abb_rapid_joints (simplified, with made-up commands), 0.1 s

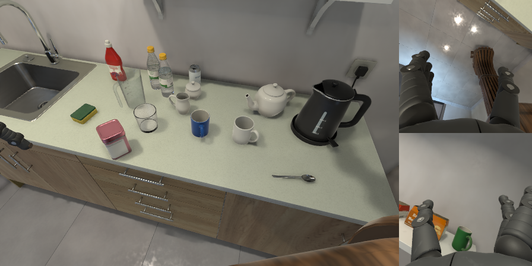R joints -2 120 112 138 52 32, 625 -465 720, 82 -1 58, -32 -84 44, 126, tips 0 -76 145, 23 103 129, 0 74 147, -23 103 129. L joints -8 142 119 -44 60 -70, 435 370 360, 0 0 -100, 0 -100 0, 126, tips 0 76 145, 23 -74 147, 0 -74 147, -23 -74 147. Torso joints 890. Camera 128 -12 679, 66 -10 -75, -15 -99 0
T_ROB_R: MoveAbsJ [-2.1,119.7,111.9,138.1,51.7,32.1], v10, fine, tool0;
T_ROB_R: g_MoveTo 126.1;
T_ROB_R: Set_thumb [0.0,-75.6,145.0];
T_ROB_R: Set_index [23.0,102.7,128.9];
T_ROB_R: Set_middle [0.0,73.7,146.7];
T_ROB_R: Set_ring [-23.0,102.7,128.9];
T_ROB_L: MoveAbsJ [-7.9,142.4,119.3,-44.4,59.7,-69.8], v10, fine, tool0;
T_ROB_L: g_MoveTo 126.1;
T_ROB_L: Set_thumb [0.0,75.8,144.9];
T_ROB_L: Set_index [23.0,-74.1,146.5];
T_ROB_L: Set_middle [0.0,-74.1,146.5];
T_ROB_L: Set_ring [-23.0,-74.1,146.5];
Set_torso [890.2];

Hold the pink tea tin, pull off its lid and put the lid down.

T_ROB_R: MoveAbsJ [-1.5,114.8,112.9,132.0,44.5,30.4], v300, fine, tool0;
T_ROB_R: Set_thumb [0.0,-75.3,145.1];
T_ROB_R: Set_index [23.0,102.3,128.7];
T_ROB_R: Set_middle [0.0,73.6,146.8];
T_ROB_R: Set_ring [-23.0,102.3,128.7];
T_ROB_L: MoveAbsJ [-7.9,142.3,119.3,-44.4,59.8,-69.8], v10, fine, tool0;
